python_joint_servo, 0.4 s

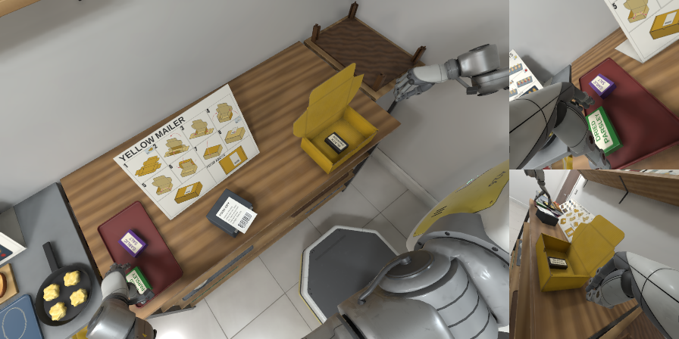R joints -5 90 -44 121 13 8 42, 437 -369 151, 21 22 -95, 64 70 31, 0, tips 18 47 134, 25 59 136, 7 55 135, -12 55 131. L joints 19 86 -75 73 24 8 75, 483 719 47, 0 -1 -100, -100 -9 0, 104, tips 9 10 133, 25 -111 135, 6 -112 136, -11 -113 132. Torso joints 836. Base. Camera 213 404 916, 37 -22 -90, -59 -80 -5
right.servo_j([-0.085, 1.577, -0.768, 2.104, 0.230, 0.137, 0.740])
right.gripper.move(0.000)
right.move_thumb(0.018, 0.047, 0.134)
right.move_index(0.025, 0.059, 0.136)
right.move_middle(0.007, 0.055, 0.135)
right.move_ring(-0.012, 0.055, 0.131)
left.servo_j([0.337, 1.496, -1.305, 1.281, 0.422, 0.132, 1.304])
left.gripper.move(0.104)
left.move_thumb(0.009, 0.010, 0.133)
left.move_index(0.025, -0.111, 0.135)
left.move_middle(0.006, -0.112, 0.136)
left.move_ring(-0.011, -0.113, 0.132)
torso.move(0.836)
base.move(0.000, 0.000, 0.000)

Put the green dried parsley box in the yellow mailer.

right.move_thumb(0.018, 0.051, 0.133)
right.move_index(0.025, 0.056, 0.135)
right.move_middle(0.006, 0.053, 0.134)
right.move_ring(-0.012, 0.056, 0.132)
left.servo_j([0.309, 1.434, -1.273, 1.221, 0.425, 0.133, 1.271])
left.move_thumb(0.008, 0.010, 0.133)
left.move_index(0.025, -0.112, 0.135)
